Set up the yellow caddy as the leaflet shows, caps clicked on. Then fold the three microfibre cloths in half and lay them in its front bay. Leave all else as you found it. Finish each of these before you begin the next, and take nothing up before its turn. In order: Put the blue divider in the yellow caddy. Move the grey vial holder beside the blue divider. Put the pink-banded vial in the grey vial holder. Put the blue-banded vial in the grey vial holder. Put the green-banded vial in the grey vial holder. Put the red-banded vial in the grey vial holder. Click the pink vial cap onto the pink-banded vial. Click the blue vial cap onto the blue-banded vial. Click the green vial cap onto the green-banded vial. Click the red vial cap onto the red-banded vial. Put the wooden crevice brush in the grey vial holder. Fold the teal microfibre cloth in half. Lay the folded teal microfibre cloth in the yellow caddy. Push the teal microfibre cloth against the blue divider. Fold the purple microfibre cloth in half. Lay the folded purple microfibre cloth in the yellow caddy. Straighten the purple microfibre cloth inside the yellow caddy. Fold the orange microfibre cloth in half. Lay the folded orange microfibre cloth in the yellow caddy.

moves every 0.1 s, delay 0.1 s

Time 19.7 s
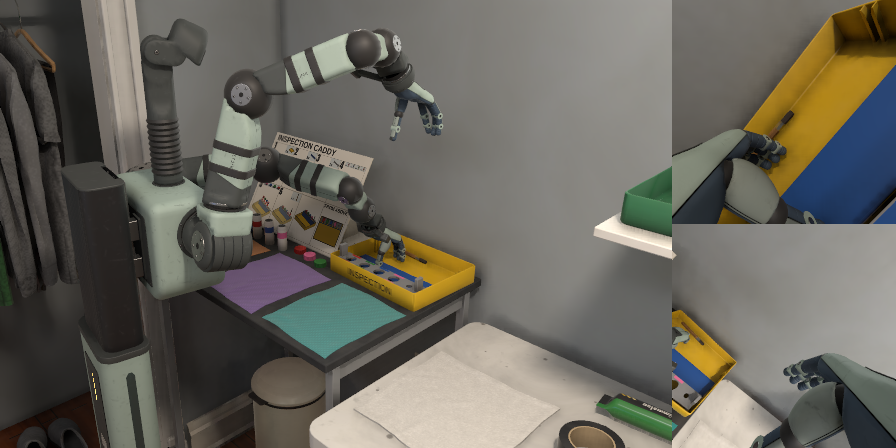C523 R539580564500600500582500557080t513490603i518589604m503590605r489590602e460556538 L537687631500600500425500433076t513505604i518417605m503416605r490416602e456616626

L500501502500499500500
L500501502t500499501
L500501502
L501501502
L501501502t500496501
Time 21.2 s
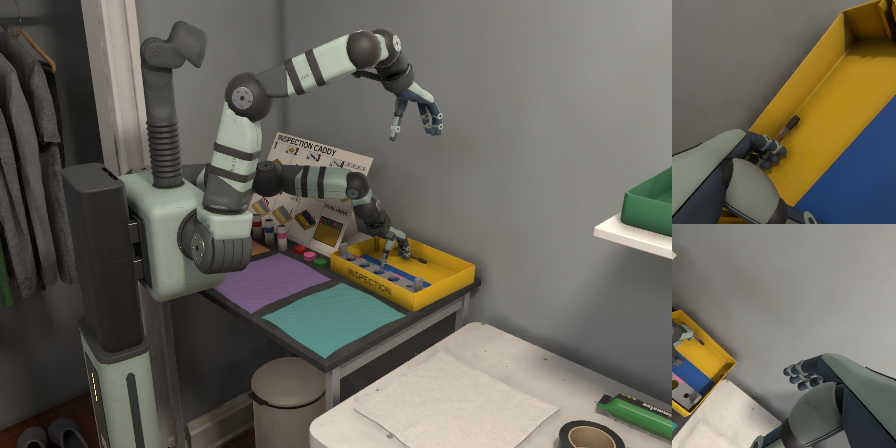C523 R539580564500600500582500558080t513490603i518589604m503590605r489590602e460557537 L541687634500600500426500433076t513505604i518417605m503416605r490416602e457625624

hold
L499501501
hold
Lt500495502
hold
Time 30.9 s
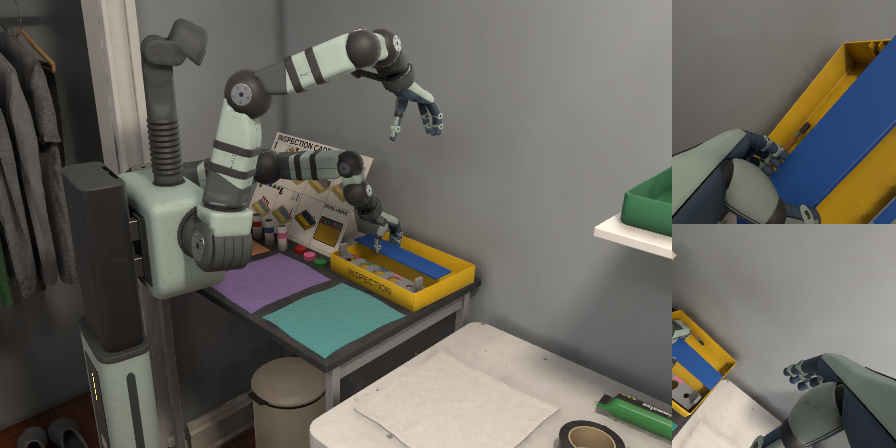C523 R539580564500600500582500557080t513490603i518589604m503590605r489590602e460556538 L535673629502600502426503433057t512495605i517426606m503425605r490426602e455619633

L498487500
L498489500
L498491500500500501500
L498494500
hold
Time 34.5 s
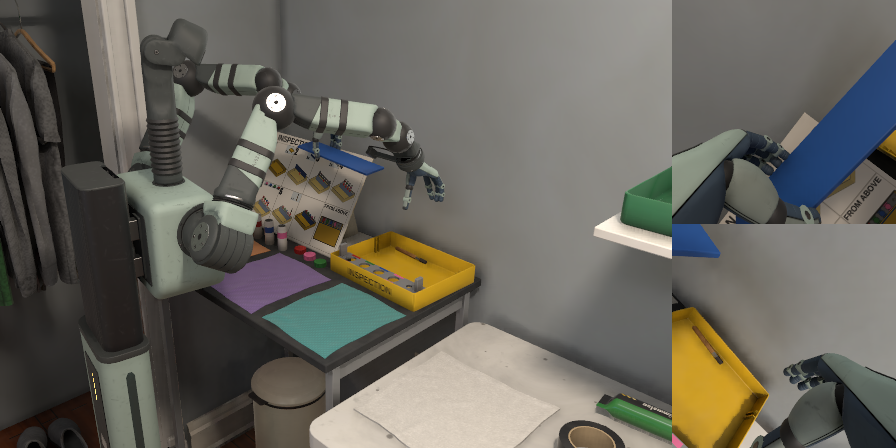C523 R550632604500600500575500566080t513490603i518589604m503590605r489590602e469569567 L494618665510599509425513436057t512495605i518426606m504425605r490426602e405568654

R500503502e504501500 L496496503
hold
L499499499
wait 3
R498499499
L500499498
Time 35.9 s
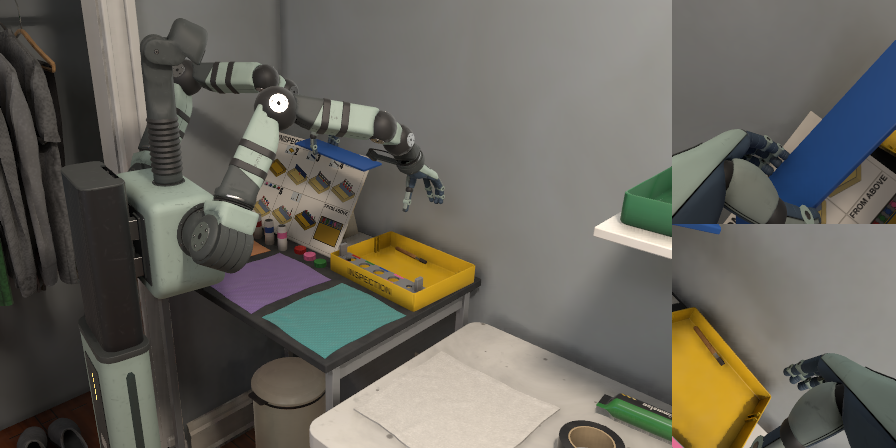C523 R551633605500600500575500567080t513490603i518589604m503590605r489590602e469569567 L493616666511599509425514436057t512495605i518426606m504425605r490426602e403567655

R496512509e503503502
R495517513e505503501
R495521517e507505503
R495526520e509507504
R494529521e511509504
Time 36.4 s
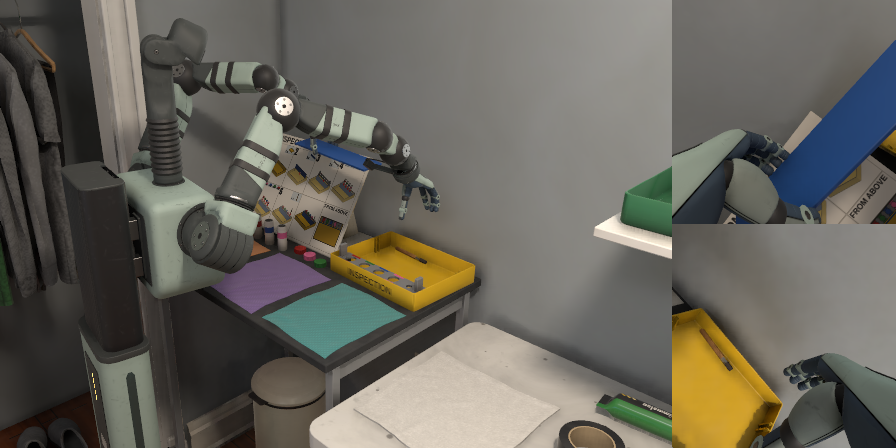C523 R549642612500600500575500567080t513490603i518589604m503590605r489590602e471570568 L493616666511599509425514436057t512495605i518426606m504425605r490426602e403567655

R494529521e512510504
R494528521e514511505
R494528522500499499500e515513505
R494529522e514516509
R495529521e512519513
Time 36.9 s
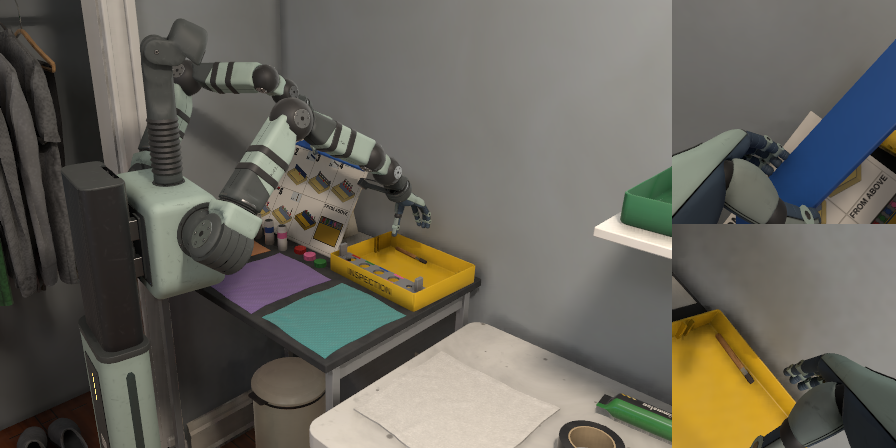C523 R546658625500600500574500567080t513490603i518589604m503590605r489590602e477575570 L493616666511599509425514436057t512495605i518426606m504425605r490426602e403568655

R496527520e513519511
R496524518e512519510 Lm499506499r501503499
R497519513
R498514509
R498508506
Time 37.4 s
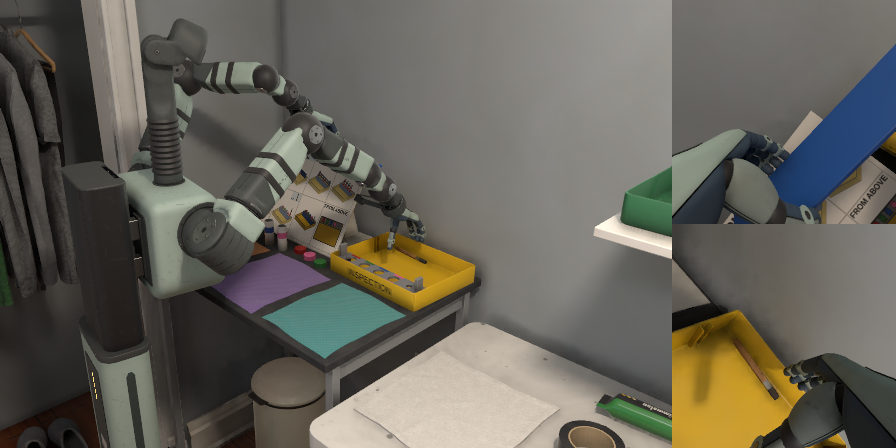C523 R545672635500600500574500567080t513490603i518589604m503590605r489590602e482584576 L493616666511599508425514436057t512495605i518426606m503425605r490426601e403567655

R498503502
hold
hold
R501500498501501500500
R502501498501502500500e505503498
R502502497501503499500e506503497
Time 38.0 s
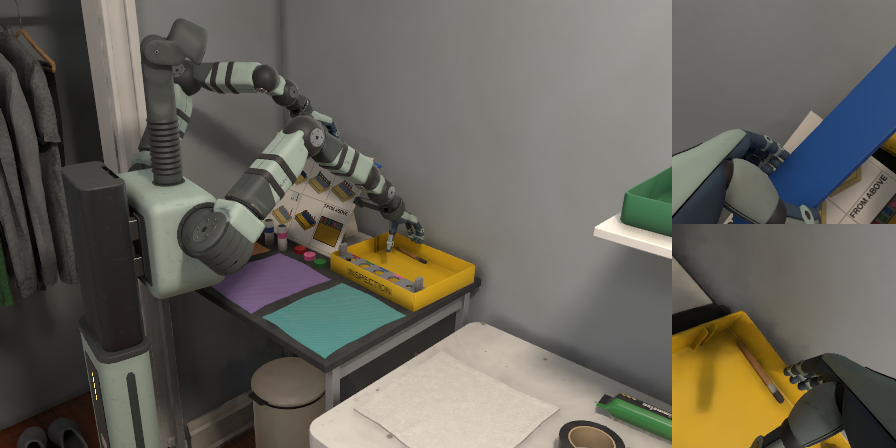C523 R544673636500600500574500567080t513490603i518589604m503590605r489590602e483586577 L493616666511599509425514436057t512495605i518426606m503425605r490426601e403567655

R503502496501504498500e505503498
R503503496501505498500e504504501
R504504496501506498500
R504505496501506498500
R504505496501506498500
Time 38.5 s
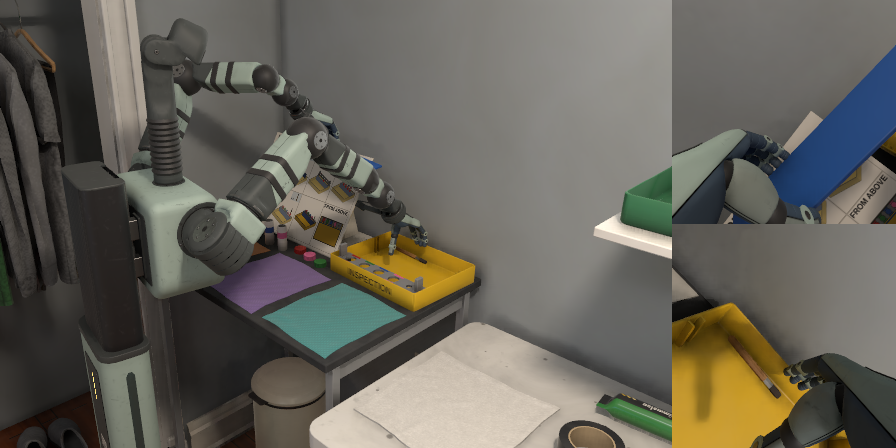C523 R547675635503600502580496560080t513490603i518589604m503590605r489590602e484587577 L493616666511599509425514436057t512495605i518426606m503425605r490426601e403567655

R505505496502506498500
R505504496502506498500
R504504496501506498500
R503505497501505498500e505507501
R502507498501503499500e508508499
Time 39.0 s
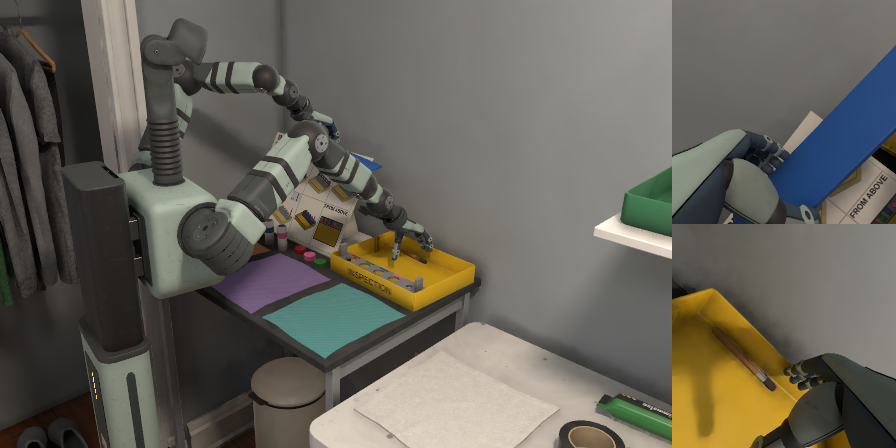C523 R550678633507600504586492550080t513490603i518589604m503590605r489590602e484589578 L493616666511599508425514436057t512495605i518426606m503425605r490426601e403567655

R502509499e508509500
R501507500e506508501
R500505500
hold
hold
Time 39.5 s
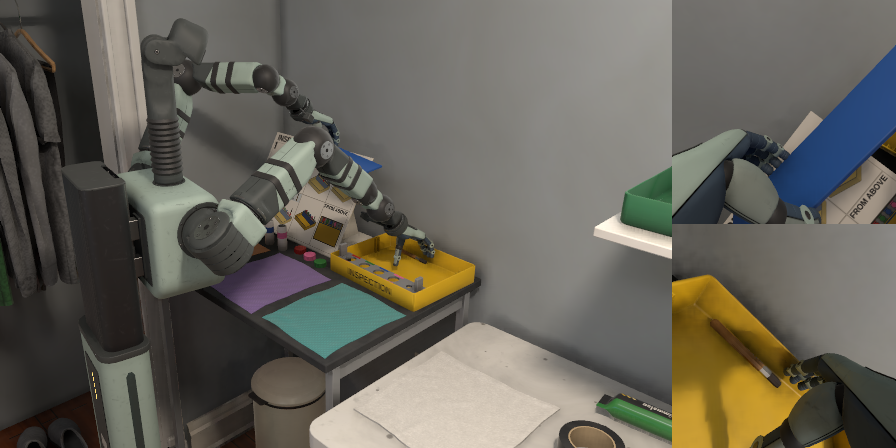C523 R551682633507600505587491548080t513490603i518589604m503590605r489590602e487592578 L493616666511599509425514436057t512495605i518426606m503425605r490426601e403567655

hold
R499500499
R500501500
R500502500
R500502499 Lt500478498r499504500
R499503499
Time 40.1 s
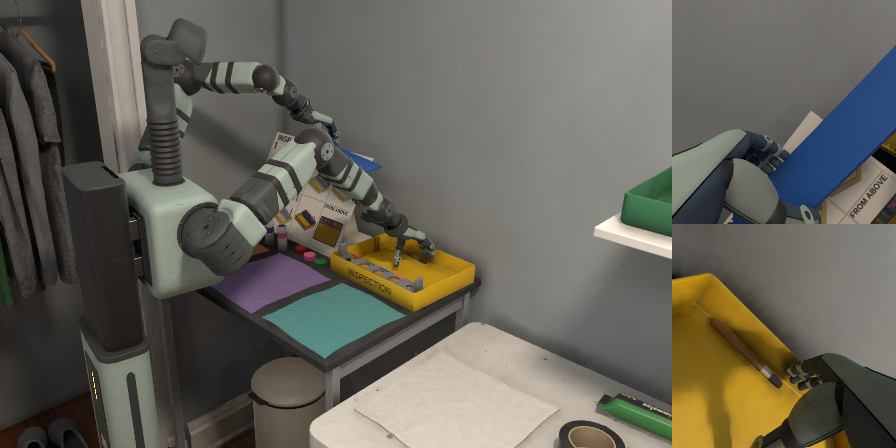C523 R551683633507600505587491548080t513490603i518589604m503590605r489590602e488593579 L493616666511599508425514436057t512495605i518426606m503425605r490426601e403567655

R499503499499501500500
R499502500
R499502500
R500502499
R500502498
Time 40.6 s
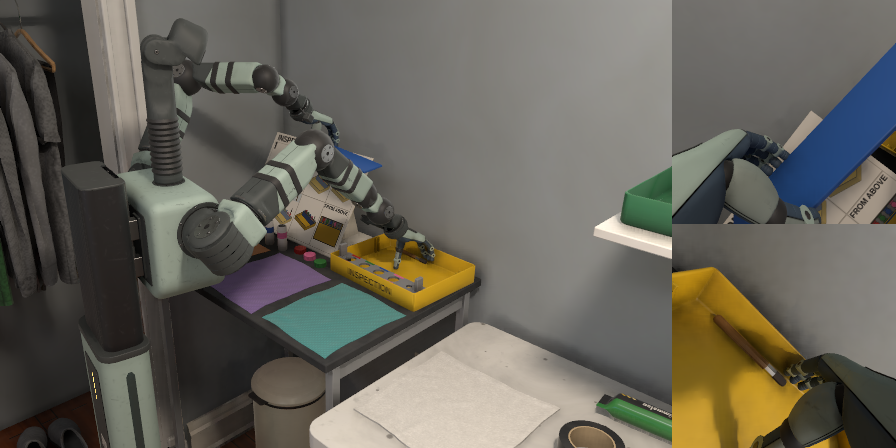C523 R551685634507600504588492547080t513490603i518589604m503590605r489590602e488594579 L493616666511599508425514436057t512495605i518426606m503425605r489426601e403567655

R499502499
R499502499
R499501499
hold
R499500499
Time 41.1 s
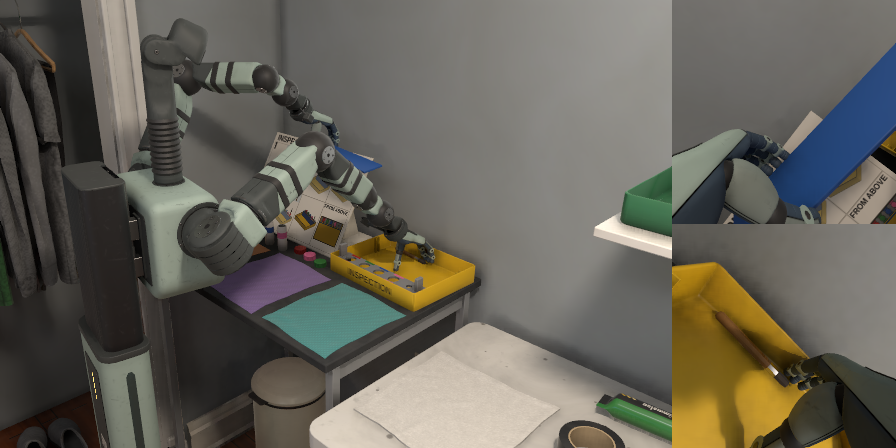C523 R551686633507600504588492547080t513490603i518589604m503590605r489590602e488595580 L493616666511599508425514436057t512495605i518426606m503425605r489426601e403567655

hold
hold
hold
R499500499500499500500
R498500499500498501500
R498500499500497501500 Lt499478498m501506499
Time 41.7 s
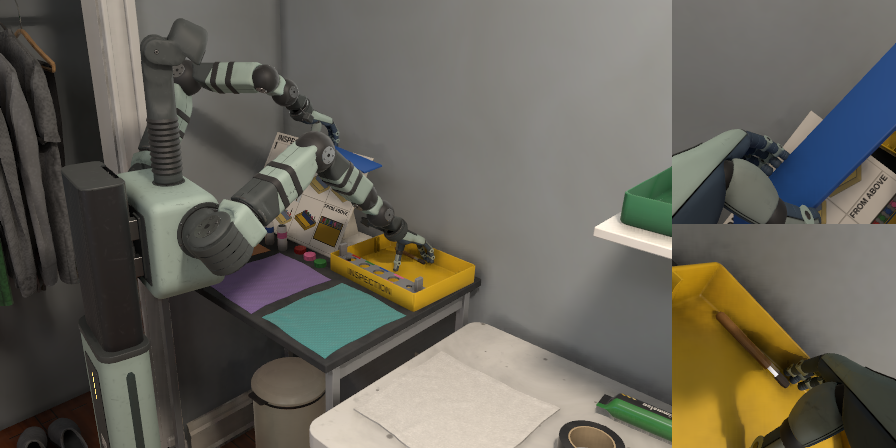C523 R551686633507600504587492548080t513490603i518589604m503590605r489590602e488595580 L493616666511599508425514436057t512495605i518426606m503425605r489426601e403567655

R497500499499497501500
R496500499499496502500
R495499500499496502500
R495499501500497501500t500499500
R495499502500497501500
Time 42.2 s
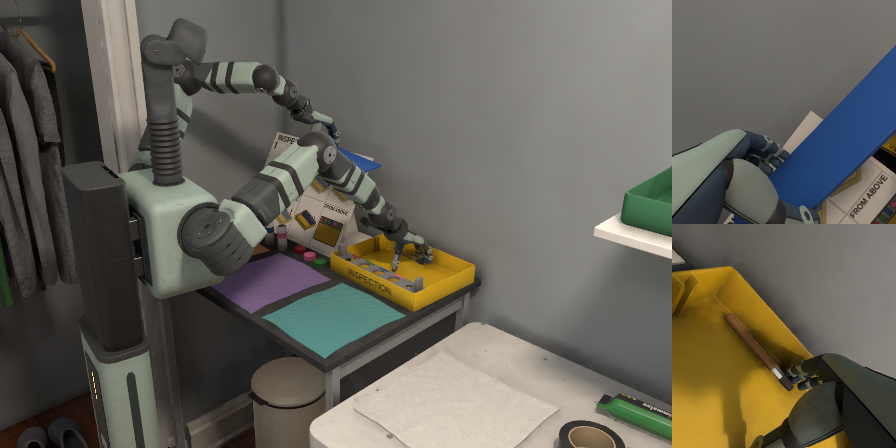C523 R549687634504600502584496554080t513490603i518589604m503590605r489590602e489594579 L493616666511599508425514436057t511495605i518426606m503425604r489426601e403567655

R495499503
R495499503500499500500
R495499503500498500500
R494499503 Lt501478499r501504500
R494499502500498500500
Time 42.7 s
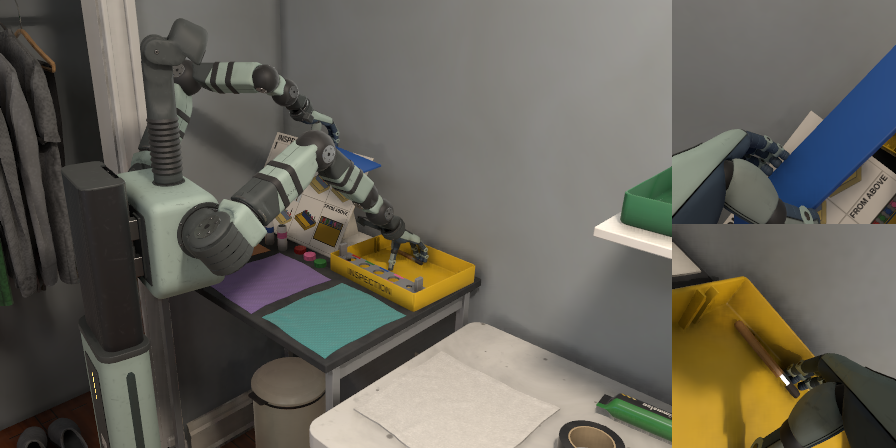C523 R547687635503600502582497557080t513489603i518589604m503590605r489590602e488594579 L493616666511599508425514436057t511495605i518426606m503425604r489426601e403567655

R495499502
R495499502500499501500
R495499502500499501500
R495499502500498500500
R494499502
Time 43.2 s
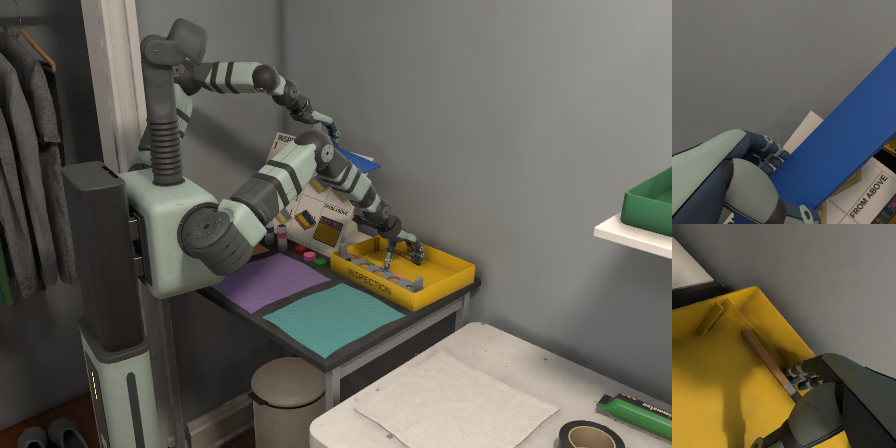C523 R544687637502600502581497559080t513489603i518589604m503590605r489590602e487594579 L493616666511599508425514436057t511496605i518427606m504426604r490426601e403567655

R494499501 Lt502478498m500505500
R494499501
R494500501
R494500501e502502500
R494499501e503501498
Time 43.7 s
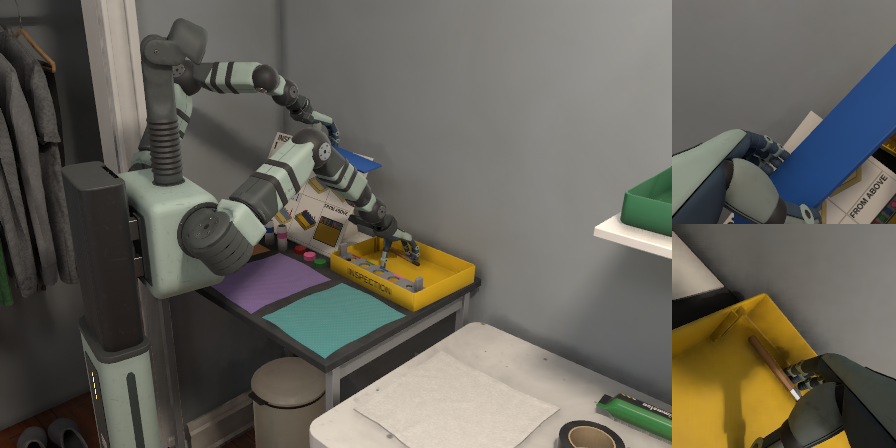C523 R541687638502600502580497560080t513489603i518589604m503590605r489590602e486593580 L493616666511599508425514436057t512495605i518426606m504425605r490426601e403567655

R494499500e502501499
R493499500e501501500
R494499499e501501500
R494499499
R494499498
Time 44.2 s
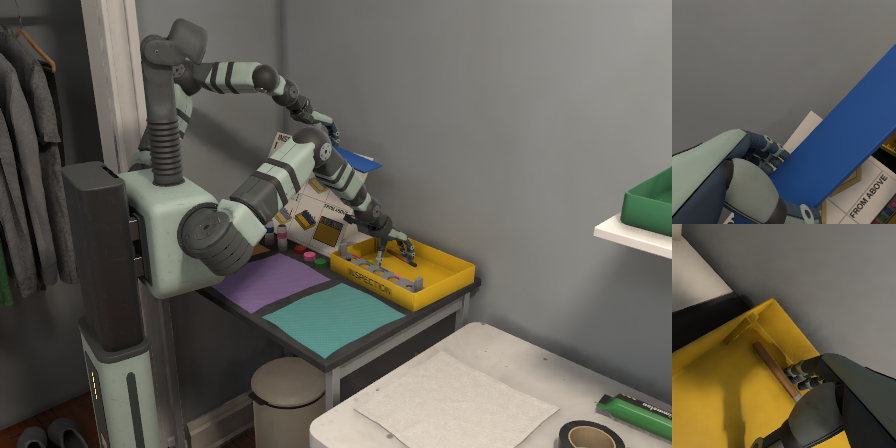C523 R538687639502600502580497560080t513489603i518589604m503590605r489590602e486592579 L493616666511599508425514436057t512495605i518426606m503425605r490426601e403568655

R494499497
R495499495
R495499495
R495500495
R495499496
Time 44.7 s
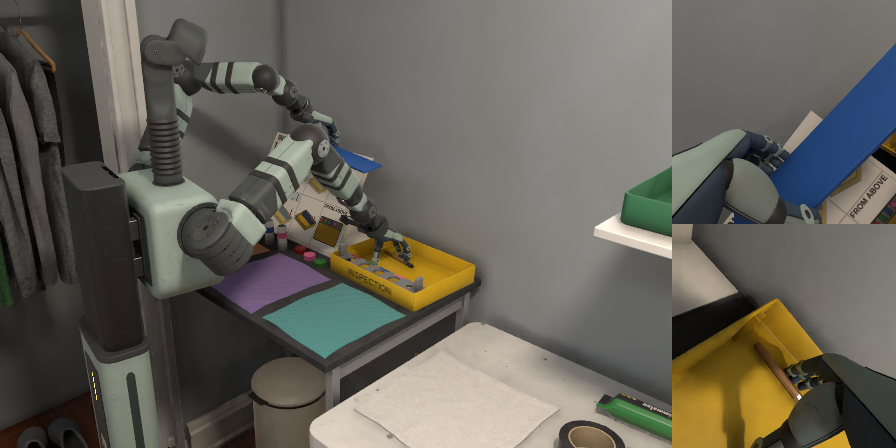C523 R536687637502600502580497560080t513489603i518589604m503590605r489590602e485591579 L493616666511599508425514436057t512495605i518426606m503425605r490426601e403568655

R496499496
R497499497
R498500498
R498500498
hold
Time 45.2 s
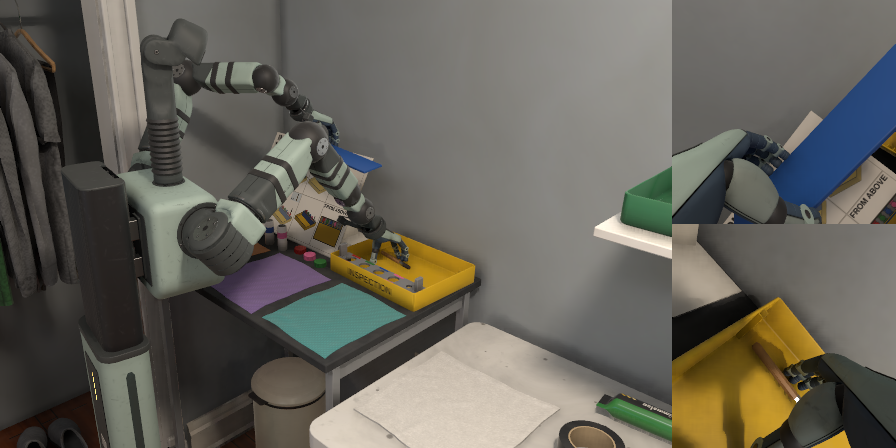C523 R534687636502600502580497560080t513489603i518589604m503590605r489590602e485589579 L493616666511599508425514436057t512495605i518426606m503425605r490426601e403568655

hold
Rt500502501i500498501m500498500r500498500
R499499499
R498499498t500504501i500499500m500499500r500499500
R497499497500499500500i500497501m500497500r500497500
R497499497t500505501i500497501m500498500r500495500
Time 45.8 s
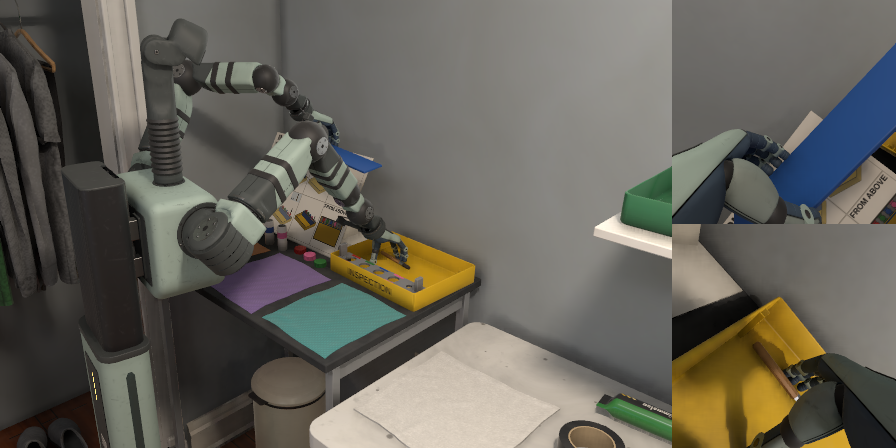C523 R534687636502600502580497560080t513492604i518587605m503588605r490588602e484589578 L493616666511599508425514436057t512495605i518426606m503425605r490426601e403568655

R498499497t500516503i500490502m500495500r500495500
R498499497t500529503i499484503m500492501r500496500
R497499497t501531501i499483502m500491501
Rt502535496i499481500m500489500r500497500
R500500499t502523496i500490499m500493500r500497500
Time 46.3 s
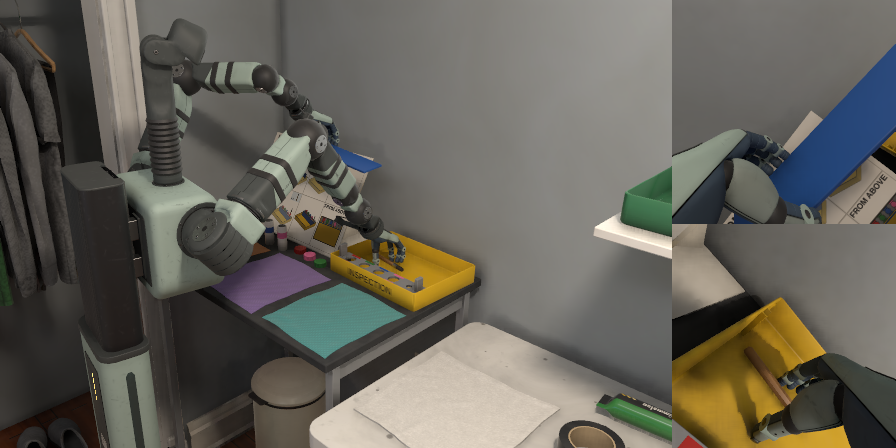C523 R532686635502600502579498561045t512516608i517569608m503578606r490582602e484588578 L493616666511599509425514436057t512495605i518426606m503425605r490426601e403567655

R501501500t503525488i500485495m500487498r500496500
Rt502513491m500490498
Rt501513491i500487495m500487498r500491500
Rt503521487i500472489m500476495r500488500
Rt503519489r500487500
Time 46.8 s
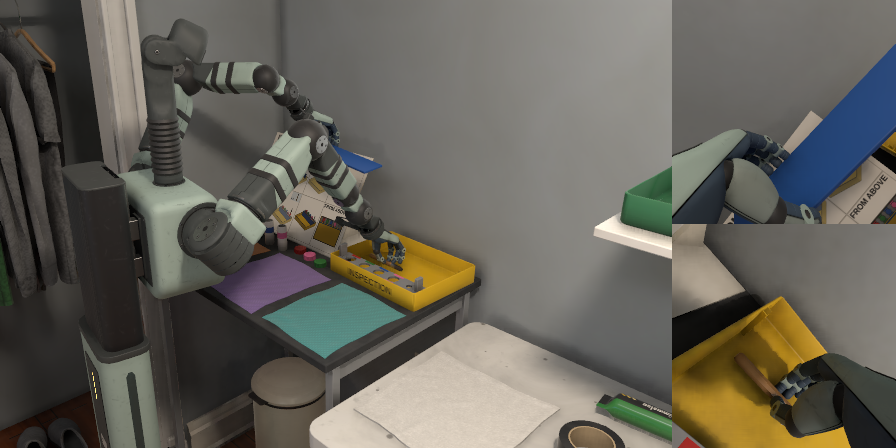C523 R533686635502600502579498561006t514541599i517558605m503561604r490574602e484588578 L493616666511599508425514436057t512495605i518426606m503425605r490426601e403568655

Rt499481506i501499501m500498502r500486500
Rt499474504i501510501m501507501r500494500
Rt500467504i502518502m501513502r500501500
Rt500476501i501518500m501514500r500508500
Rt500487500i500512500m500511500r500510500
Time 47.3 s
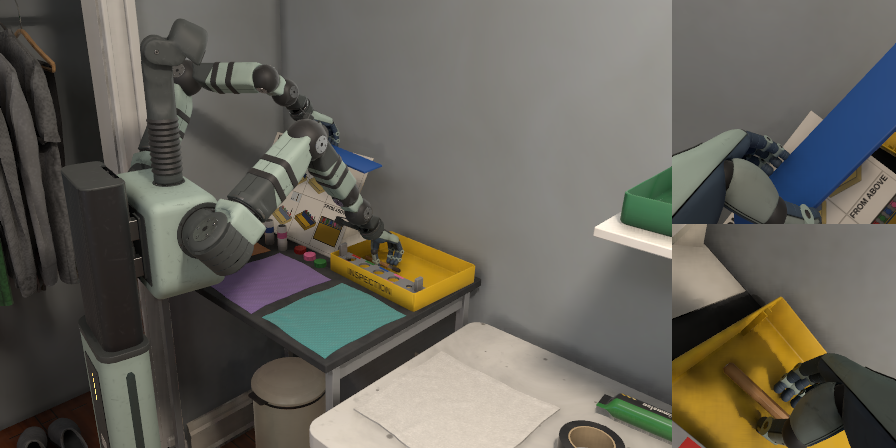C523 R533686635502600502579497561035t513514605i518563605m504562606r490563602e484588578 L493616666511599508425514436057t512495605i518426606m503425605r490426601e403568655

R499499499500499500500t500503500i500498500m500499500r500499500
R499499499t500505500i500497500m500498500r500499500
hold
Rt500502500
hold
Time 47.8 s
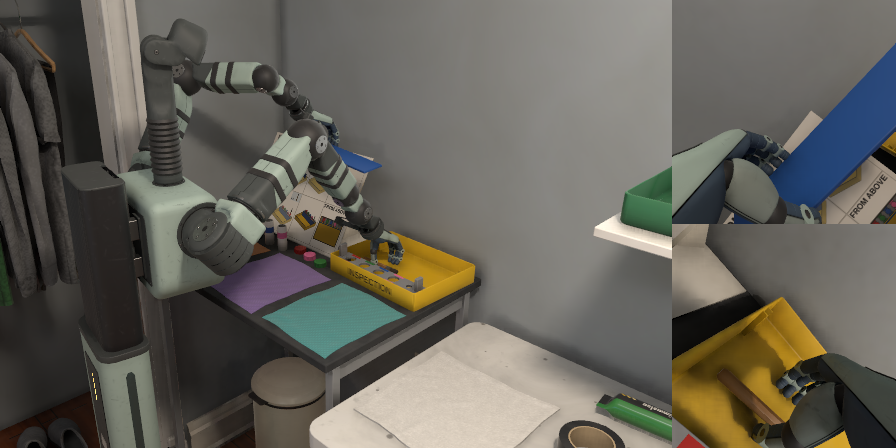C523 R532686635502600502579498561042t513511605i518566605m504566605r490566602e484588578 L493616666511599509425514436057t512495605i518426606m503425605r490426601e403568655

Lt500478498
Rt499502500
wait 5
R500493498
R501486497
R503479495
R506474492499499501500t501500500
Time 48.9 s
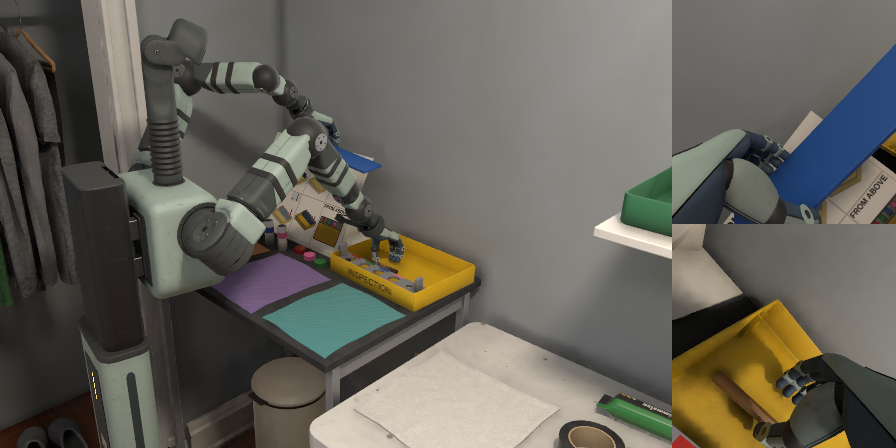C523 R533684634502600502579498561040t512514605i518566605m504566605r490566602e484586577 L493616666511599508425514436057t512495605i518426606m503425605r490426601e403568655

R510471487498500502500
R514471483498501502500
R519474478499503503500t500499500
R522477474498503503500
R524478472498503503500
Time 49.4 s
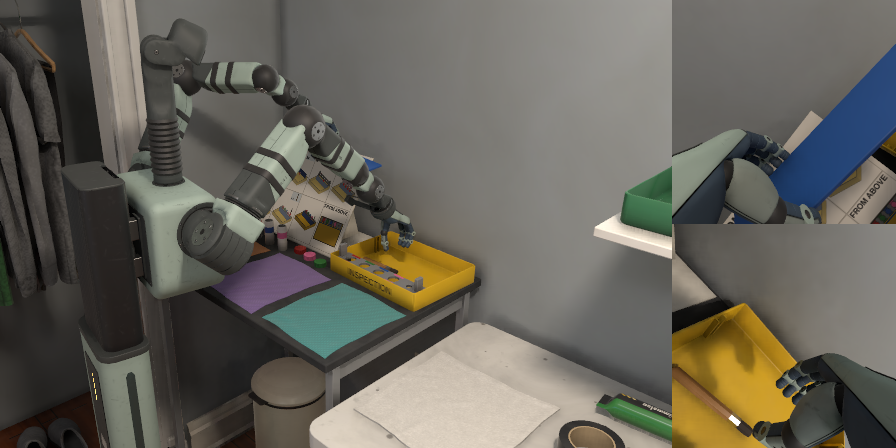C523 R540669627499600499580502560040t513513605i518566605m504566605r490566602e484578568 L493616666511599508425514436057t512495605i518426606m503425605r490426601e403568655

R524479472498504503500
R522478474498504503500
R519476477497504504500
R515473481496504506500
R511470486496504508500
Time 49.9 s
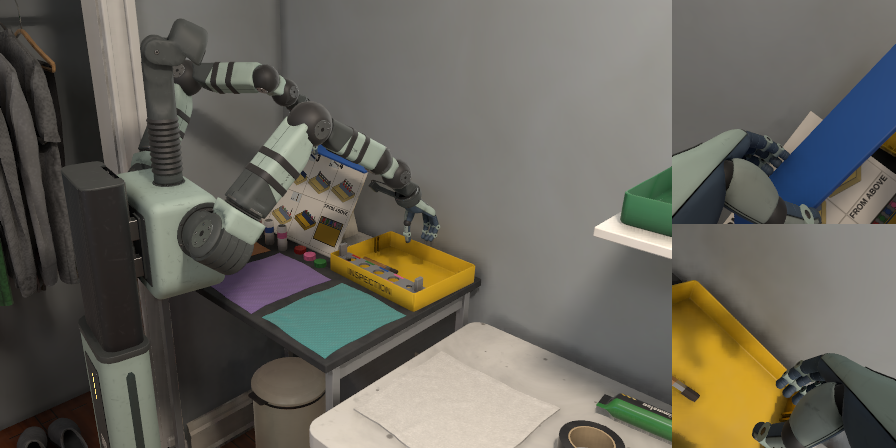C523 R552657613492600495583509555040t513513605i518566605m504566605r490566602e487575559 L493616666511599509425514436057t512495605i518426606m503425605r490426601e403568655

R506467493495504509500
R502464497494505510500
R499463500494505511500
R498463500495505511500
R497463500495505511500
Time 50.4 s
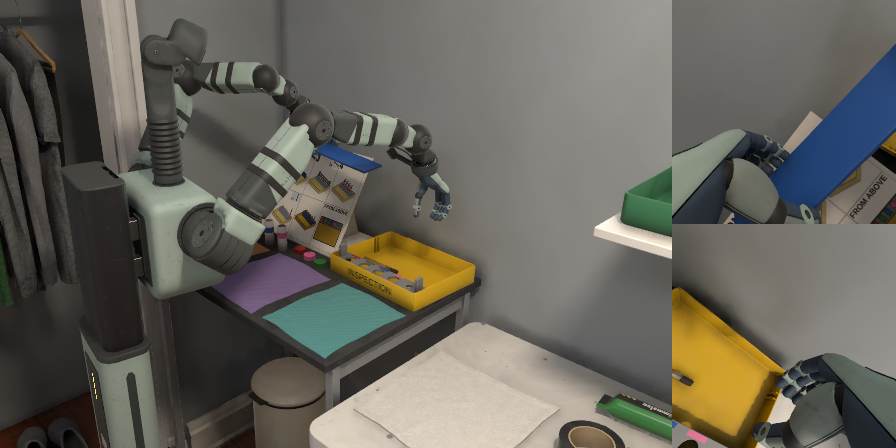C523 R555639609474596487584529546040t513513605i518566605m504566605r490566602e488576559 L493616666511599509425514436057t512495605i518426606m503425605r490426601e403568655

R497463500495505511500
R497470500495504510500
R498477500496502508500
R498482500498502506500
R497488499499501503500
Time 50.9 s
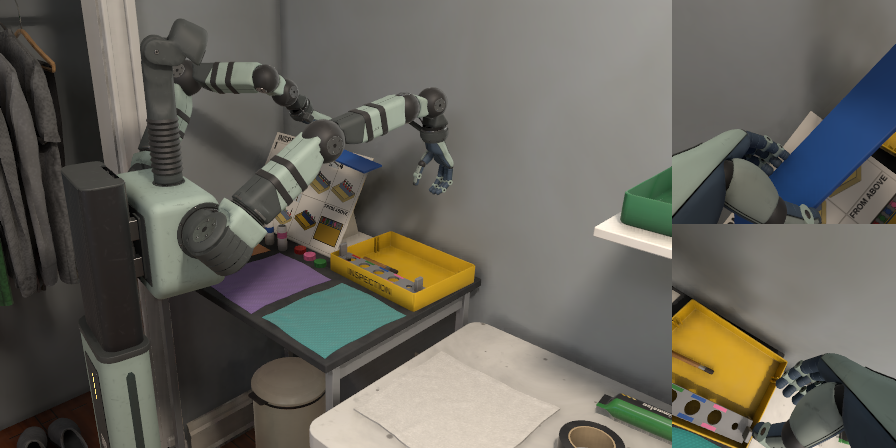C523 R554621609456588481580548536040t513513605i518566605m504566605r490566602e494587566 L493616666511599509425514436057t512495605i518426606m503425605r490426601e403568655

R496495497499500501500e516530505
Re511520502
hold
R497499498
hold
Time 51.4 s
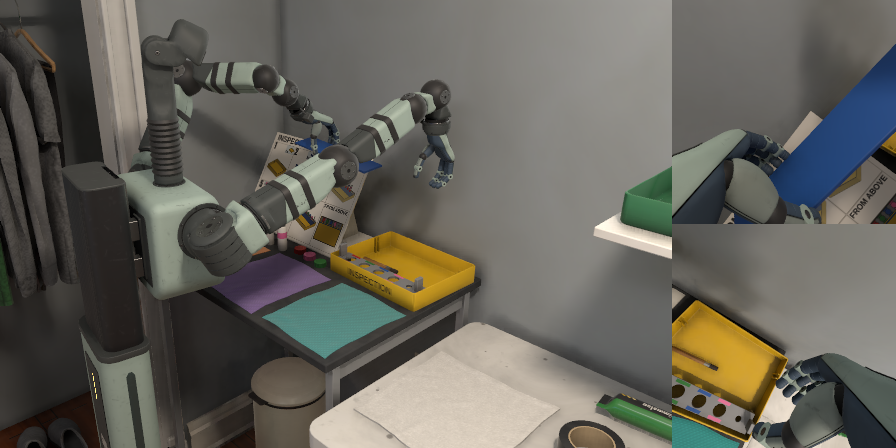C523 R554618609453586480579551534040t513513605i518566605m504566605r490566602e501599568 L493616666511599509425514436057t512495605i518426606m503425605r490426601e403568655

hold
R497501499e497491499 L500501497501500499500
R495501499500501500500e494481497 L502503495502501497500
R493501500e492482499 L504504492502502495500
R492502501500500500500e494489500 L506506490503502494500
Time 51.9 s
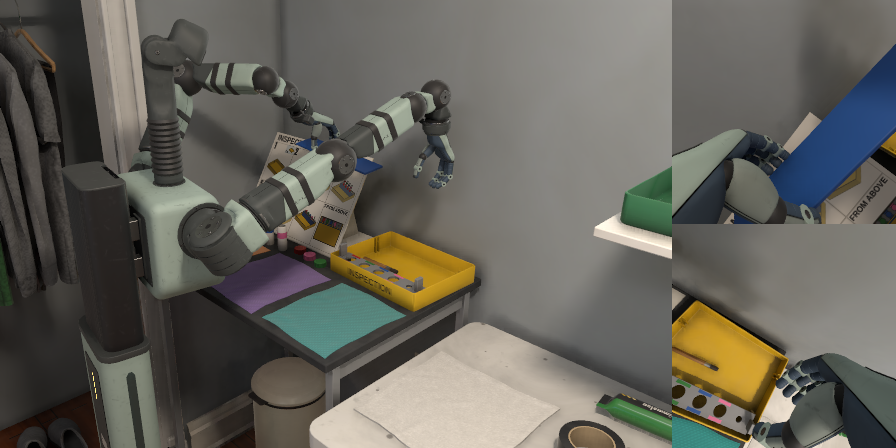C523 R554618609453586480579551533040t513513605i518566605m504566605r490566602e499595567 L494617665513599510425516436057t512495605i518426606m503425605r490426601e403568655

R492503502500500501500e496493500 L508508489504503493500
R492503502e496495501 L510510487505503492500
R492503502e496495501 L510510487505503492500
R492503502e496496502 L509509486505503492500
R492502503500501501500e498498502 L509509486505503492500
